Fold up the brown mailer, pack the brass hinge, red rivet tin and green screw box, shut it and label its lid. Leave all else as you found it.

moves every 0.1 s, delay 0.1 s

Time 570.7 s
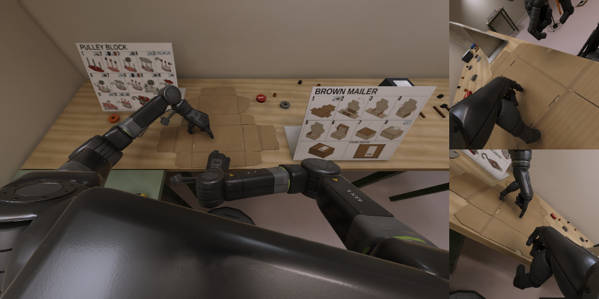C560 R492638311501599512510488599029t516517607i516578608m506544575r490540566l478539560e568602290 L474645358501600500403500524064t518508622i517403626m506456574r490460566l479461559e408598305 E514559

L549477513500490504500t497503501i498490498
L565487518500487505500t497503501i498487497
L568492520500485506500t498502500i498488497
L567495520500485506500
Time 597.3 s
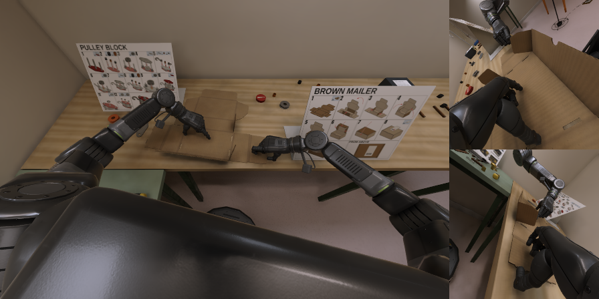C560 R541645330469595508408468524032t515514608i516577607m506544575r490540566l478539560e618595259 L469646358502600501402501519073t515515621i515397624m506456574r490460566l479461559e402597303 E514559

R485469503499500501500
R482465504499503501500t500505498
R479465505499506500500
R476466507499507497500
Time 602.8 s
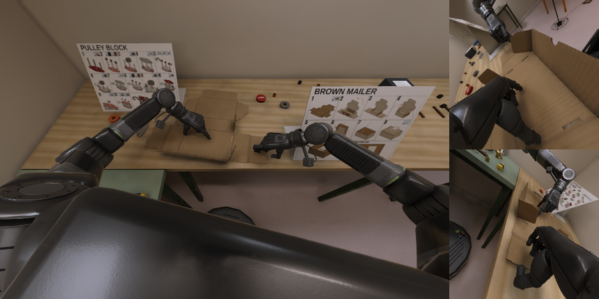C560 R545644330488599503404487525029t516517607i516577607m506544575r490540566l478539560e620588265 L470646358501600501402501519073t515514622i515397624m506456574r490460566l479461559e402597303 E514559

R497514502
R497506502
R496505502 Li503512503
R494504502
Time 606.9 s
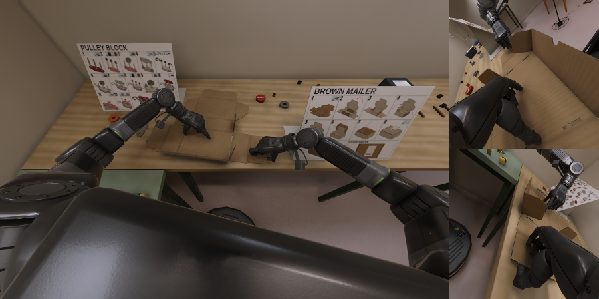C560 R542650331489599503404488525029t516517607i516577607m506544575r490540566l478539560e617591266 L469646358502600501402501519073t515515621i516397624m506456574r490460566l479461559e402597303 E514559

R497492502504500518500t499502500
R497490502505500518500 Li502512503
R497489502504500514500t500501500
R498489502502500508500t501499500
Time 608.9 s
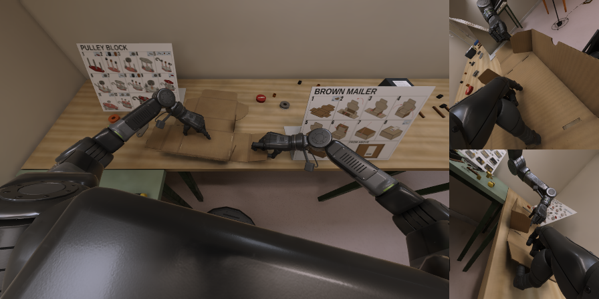C560 R539640331463593510410462523029t515517607i516577607m506544575r490540566l478539560e619594259 L470646358501600501402501519073t515514622i515397624m506456574r490460566l479461559e402597303 E514559

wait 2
R496495502499500498500e502493506
R492488503498500496500
R489478505499502497500t501500499
R486472505499504498500
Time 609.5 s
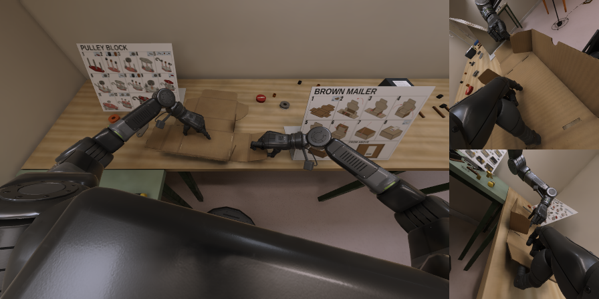C560 R538638331466593509409464523029t515517607i516577607m506544575r490540566l478539560e619592261 L470646358501600501402501519073t515514622i515397624m506456574r490460566l479461559e402597303 E514559

R481467506499506497500
R476466507498508495500
R470467508498509494500
R465470509497509493500
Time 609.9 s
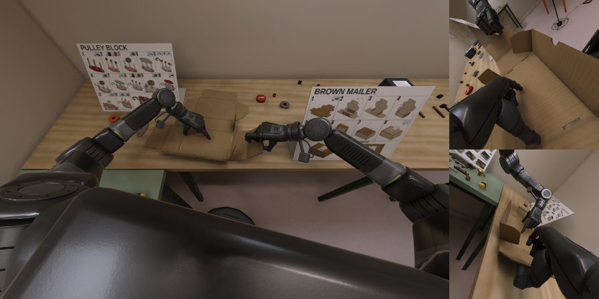C560 R531626333471595510410469530029t516517607i516577607m506544575r490540566l478539560e620587267 L470646358501600501402501519073t515514622i515397624m506456574r490460566l479461559e402597303 E514559

R461475510496510492500
R458479511496510492500
R457487511496508492500e466491540
R456493511496506493500e462492538
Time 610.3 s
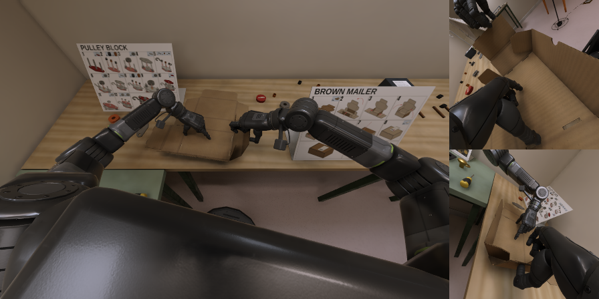C560 R514615336484598509412482544029t516517607i516577607m506544575r490540566l478539560e608581285 L470646358501600501402501519073t515514622i515397624m506456574r490460566l479461559e403597303 E514559

R460500509496504495500
R466503508498502497500
R480503505
Rt499499500
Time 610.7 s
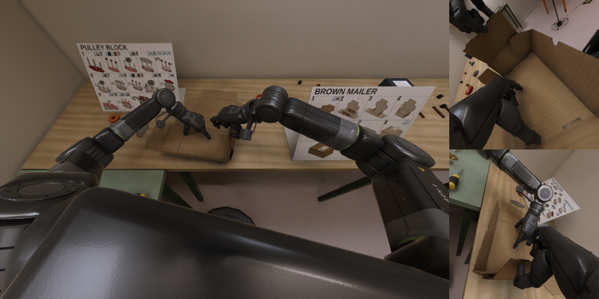C560 R501614339490599505413489549029t516517607i516577607m506544575r490540566l478539560e597579294 L470646357501600501402501519073t515514622i515397624m506456574r490460566l479461559e403597303 E514559

hold
hold
Rt500499500
hold
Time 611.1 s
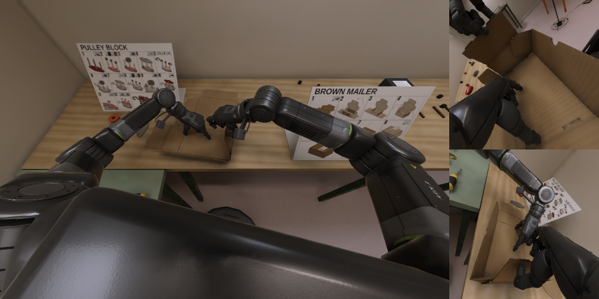C560 R499614339491599506413489549030t515516607i516577607m506544575r490540566l478539560e595580295 L470646358501600501402501519073t515514622i515397624m506456574r490460566l479461559e403597303 E514559

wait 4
Rt501500499
hold
Rt501501499
hold
hold
hold
Rt500499500
hold
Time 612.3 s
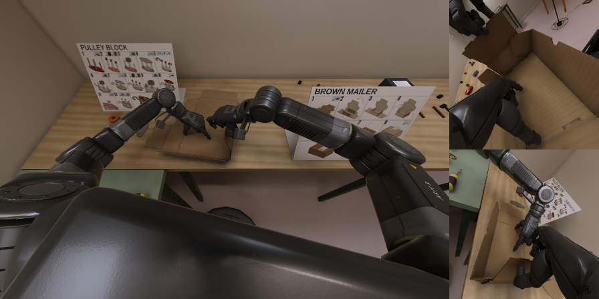C560 R499615339491599506413489549029t516517606i516577607m506544575r490540566l478539560e596580295 L470646358501600501402501519073t515514622i515397624m506456574r490460566l479461559e403597303 E514559

hold
hold
hold
hold
hold
Li503512503
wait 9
Li502512503
hold
hold
hold
hold
hold
Rt499500500
hold
hold
hold
hold
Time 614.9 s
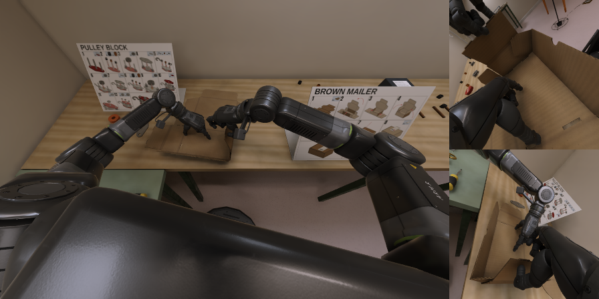C560 R499615339491599505413489549030t516516607i516578607m506544575r490540566l478539560e596580295 L470646358501600501402501519073t515514622i515397624m506456574r490460566l479461559e403597303 E514559

hold
Rt501500500
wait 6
Rt500500501i499501502
Rt503496508i498506511
Rt500488515i498517517
Rt500478515i500522513
Rt493478508
Rt497486502i501509500
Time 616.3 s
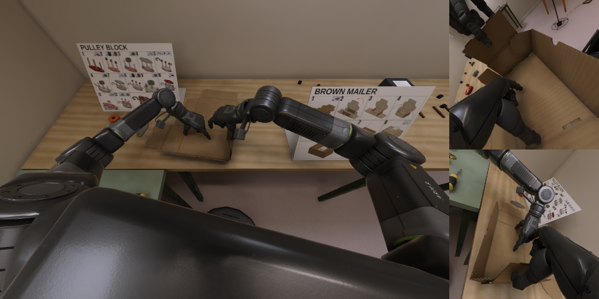C560 R499615339491599505413489549058t516499623i514599624m506544575r490540566l478539560e596580295 L470646358501600501402501519073t515514622i515397624m506456574r490460566l479461559e403597303 E514559

Rt502493499i501505499
Rt503496499
Rt503497499
Lt500498501i500498499
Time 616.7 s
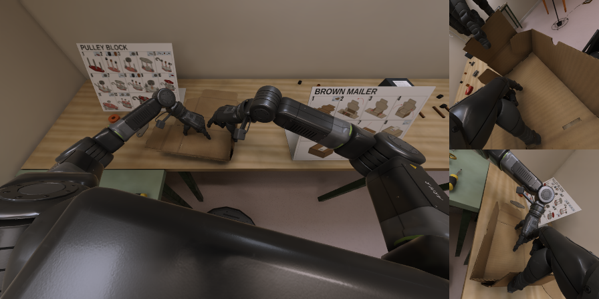C560 R499615339491599506413489549073t515486623i516606623m506544575r490540566l478539560e596580295 L470646357501600501402501519073t515514622i515397624m506456574r490460566l479461559e403597303 E514559

hold
hold
Rt500501500 Lt500498501
hold
Rt499502500
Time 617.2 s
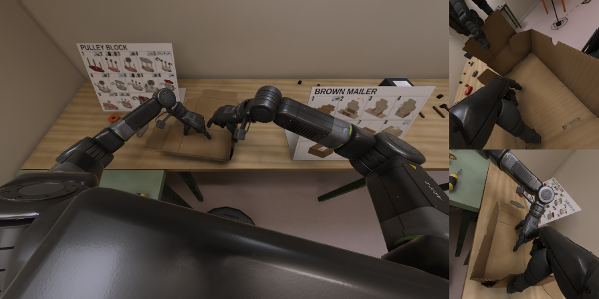C560 R499615339491599506413489549074t516486622i516606623m506544575r490540566l478539560e596580295 L470646357501600501402501520074t515514622i514395623m506456574r490460566l479461559e403597303 E514559

Rt500502500
Rt501502501 Lt500498501
Rt502502501
R501497502t499509503i499490502 L499514498t500490502i501509502
R500483502499499500500t499507502i500484502 L500505498499500501500t500487502i501515502
R498468504499497499500i500483501 L501493499500499500500i501519496
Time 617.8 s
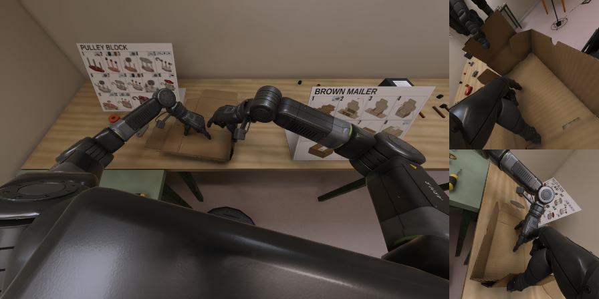C560 R499614339491599505413489549070t516489623i515604624m506544575r490540566l478539560e596580295 L470646357501600501402501520074t515514622i514395623m506456574r490460566l479461559e403597303 E514559

R487469512499488496500t500507501i500495501m500500499r500500499l501500499 L500479501t500484502i501520494
R476483519498479493500t500521502i500487502m500500497r500500498l501500498 L496467504500499499500t501487496i501514486
R471509521497476493500t501537500i502471499r500500497l501500497 L483470515500498498500t500488489i500506491
R473532518498479495500t501535497i502469496m500500497r500500497 L468482528499496496500t501487483i501504492
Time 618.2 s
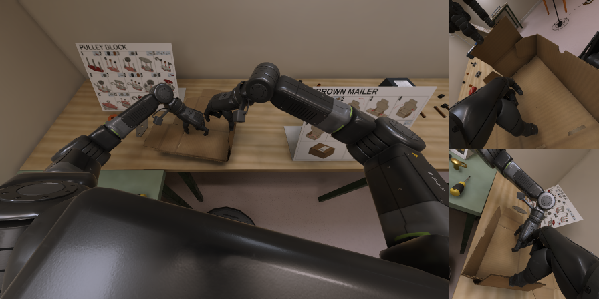C560 R495605343495600502407495535051t515500625i515588626m506544573r490540566l479539559e588572300 L469639357501600501402501519046t515497624i515417616m506456574r490460566l479461559e401594302 E514559

R483550510499488497500t502530492i503472491m500500497r500500497l500500497 L459493536499495495500t500492488i500503496
R492555503500495499500t499482499i498521500m500500502r500500502l500500502 L457498538499495495500t500495492
R498554499m500499504r500500502l500500502 L457502538499495496500t499496499i500504499
R500550498e493523492 L460506535499496496500t501487498i502513496m500500497r500500497l500500498
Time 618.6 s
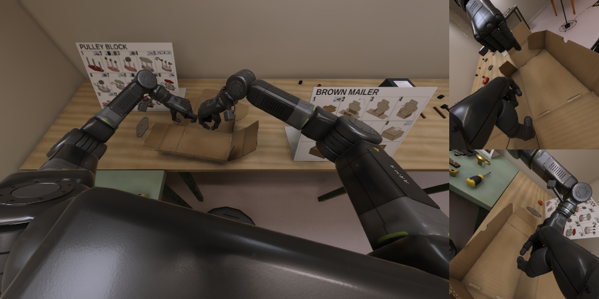C560 R487624348500600499401501516016t516525623i516568624m506544572r490540564l479539557e575580301 L453635372509600499401509512030t516484608i516422608m506456574r490460566l479461559e403590307 E514559

R501546499m500500502r500501502l500500501e493520492 L473518524500497497500t500500499i500500499m500501500r499500500l500500501
R501544499l500500501e492519492 L485528512i499496501m500500501l500500501
R500532498 L496523503r500500502l500500501
R500519498 L499509499500500501500
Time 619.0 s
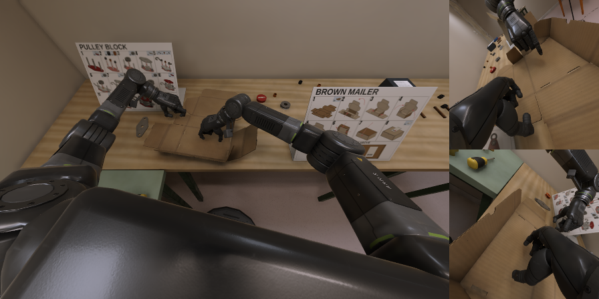C560 R487641348500600499401500516041t515508624i515585625m506543575r490540566l479539559e572586299 L443642381513599499401513508025t516481607i516425607m506457574r490460565l479461560e408589311 E514559

R501511499 Li500499500
R502513498
R502518498i500502501
R503522498i500503501 L501500501
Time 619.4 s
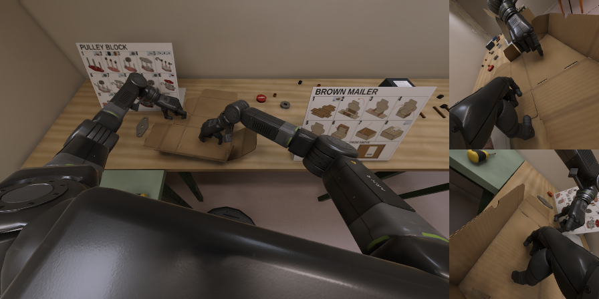C560 R486645349499600500401499516042t515507624i515583625m506543575r490541566l479539559e570588299 L442644381512599499401512508029t516483607i516423608m506456574r490460566l478461560e408590312 E514559

R504523498t500503501i500505501
Rt500505501i500507501 L501501502
Rt501506501i500508501 L500508502
Rt501507501i500509501 L501514502
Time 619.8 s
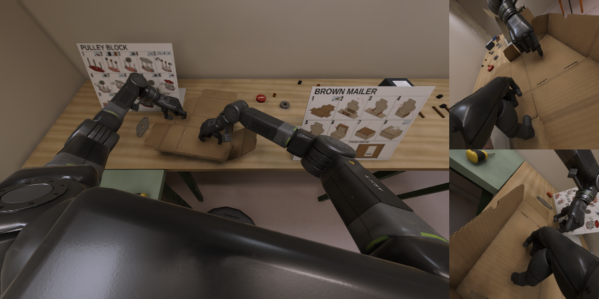C560 R485645349499600501401499516043t515504624i515581625m506543575r490541566l479539559e569589300 L442644382512599499401512508029t516483607i516422608m506456574r490460566l478461560e409590314 E514559

Rt501507501i500510500 L502515501
Rt501508501i500511500 L503511501
Ri500511500 L503506501
Rt500508500i499512499 L503504501
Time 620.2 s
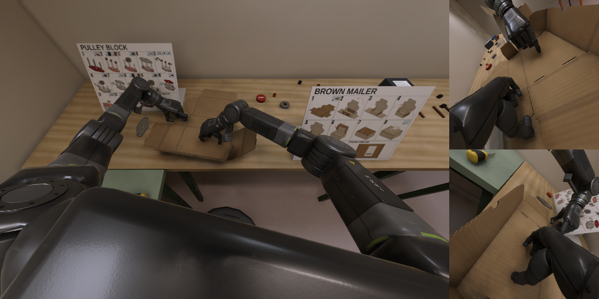C560 R485645349499600501401499516042t515506624i515582626m506543575r490541566l479539559e569589300 L443649382512599499401512508029t516483607i516422608m506456574r490460566l478461560e410591314 E514559

Ri500512499 L505504501
Rt501509500i500513499 L507504501
L508504500
Ri500513500 L508504500
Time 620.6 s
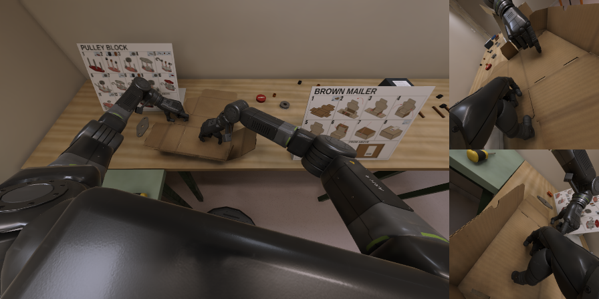C560 R485645350499600501401499516042t515507624i515583625m506543575r490541566l479539559e569589300 L444649382512599499401512508029t516483607i516422608m506456574r490460566l478461560e411591314 E514559

Rt500509501 L505504500
Ri499513500
Lt501500500
Ri499514499
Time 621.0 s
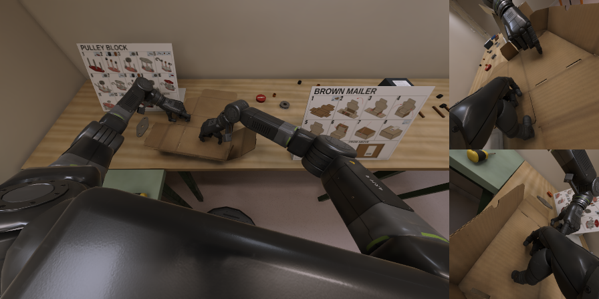C560 R485645350499600500401499516041t515508625i515584626m506543575r490541566l479539559e569589300 L446649382511599500401511508029t515483607i516422608m506456574r490460566l478461560e410592314 E514559

hold
R502523498t500508500 L501501500
R502521498t500505500i499508499 L501496499500500500500
R502520498t500508500i500495500m500500498r500500499l500500499 L495494503
Rt501514499i501486499m500500497r500500497l501500497 L483496511500502500500
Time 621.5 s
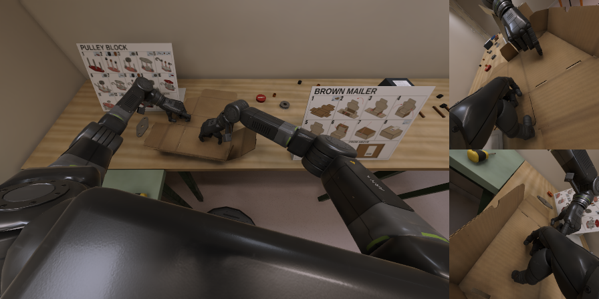C560 R485645349499600500401499516043t515508624i515587626m506543575r490541566l479539559e569588300 L446648381511599500401511508029t516483607i516422608m506456574r490460566l478461560e410592313 E514559

Rt501519499i501482499m500500497 L482502512499502499500
Rt501517499i501486499m500500497r500500497 L493507507
Rt501514500i501491500m500500497r500500497l501500498 L503508502
Rt501509500i501495500m500500497l500500498 L505505500
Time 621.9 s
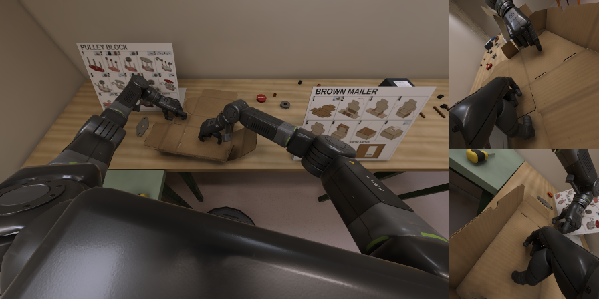C560 R485645349499600500401499516040t515508624i515582625m506544571r490540563l479539556e570589299 L442649384512599499401512510029t516483607i516422608m506456574r490460566l478461560e413589316 E514559

Rt501506500i501497500m500500497r500500497l500500498 L505501500
Rt500504500i500499500m500500497l500501498 L506501499t499500500
Rt500503501i500499501m500500499r499501499l500501499 L507501499
Rt500502501i500500501m500500501l500501501 L508501499
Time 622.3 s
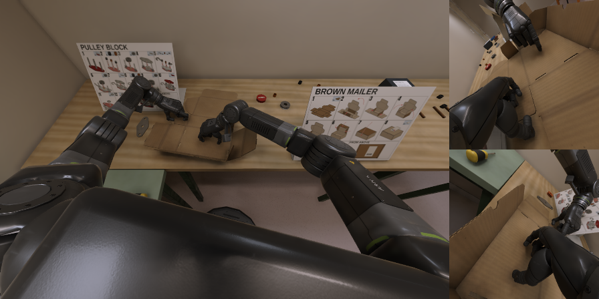C560 R485645349499600500401499516039t515509624i515583625m506544567r491540560l479540554e569589300 L443649383512599499401512510029t516484607i516422608m506456574r490460566l478461560e414590316 E514559

Rm500500502r500501502l500500502 L507501500
Rt500501500i500501500m500500503r500500502l500500502 L507502500
Rm500500503r500500502l500499502
Ri500502500r500499502 Lt501497500
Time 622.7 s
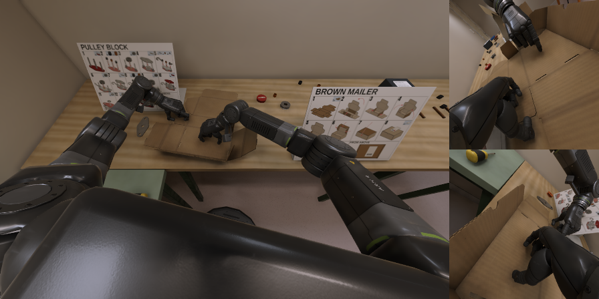C560 R485645349499600500401499516039t514509624i515582625m506543569r490541562l478540556e570589300 L444649383511599499401511510031t515486607i516422608m506456574r490460566l478461560e414590316 E514559

Rt501501501m500500502l501499502 Lt501497499
L505502500t501496499
Rr500500501 L505500500
Rm500500501 L504498499499500498500t501496499
L504496499499500493500
L504494499499500487500t501495498
